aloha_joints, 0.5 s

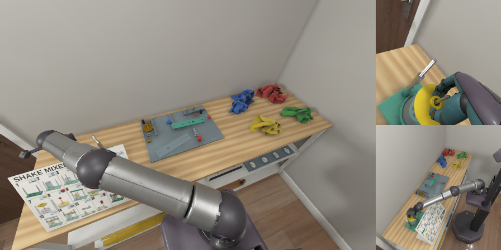R joints -53 74 -23 36 2 40 36, 626 533 149, 0 1 -100, 96 27 0, 24, tips 15 26 124, 24 64 126, 6 66 125, -10 43 56, -22 42 51. Torso joints 809. Base. Camera 15 128 832, 61 -25 -75, -37 -93 0
[-0.928, 1.292, -0.397, 0.622, 0.032, 0.697, 0.630, 0.25, 0.015, 0.026, 0.124, 0.024, 0.064, 0.126, 0.006, 0.066, 0.125, -0.010, 0.043, 0.056, -0.022, 0.042, 0.051, 0.809, 0.000, 0.000, 0.000]

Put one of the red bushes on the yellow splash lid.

[-0.921, 1.174, -0.388, 0.625, 0.029, 0.805, 0.589, 0.32, 0.015, 0.024, 0.124, 0.024, 0.069, 0.125, 0.006, 0.070, 0.125, -0.010, 0.041, 0.061, -0.021, 0.039, 0.056, 0.810, 0.000, 0.000, 0.000]
